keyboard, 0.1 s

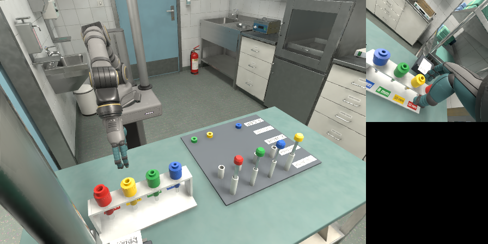R -175 389 394, 4 100 0, 20 -1 -98, 52, tips 12 7 105, 18 72 106, 4 72 106. Base. Camera 595, -2 58 82, 100 3 0

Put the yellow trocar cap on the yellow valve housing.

> d16 f7 w17 q2
